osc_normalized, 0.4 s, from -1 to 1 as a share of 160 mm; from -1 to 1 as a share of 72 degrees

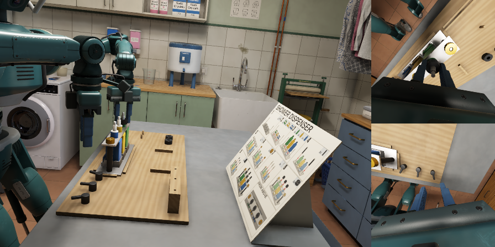R 389 -306 184, 0 -1 -100, 42 -91 1, 35. L 411 61 138, -1 0 -100, 85 52 0, 31. Base. Camera 590 -981 426, 5 96 -26, 99 -2 10

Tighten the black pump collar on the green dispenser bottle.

[0.000, 0.000, 0.000, 0.000, 0.000, 0.000, 0.37, -0.001, 0.005, -0.001, -0.005, 0.001, -0.005, 0.23, 0.000, 0.000, 0.000]
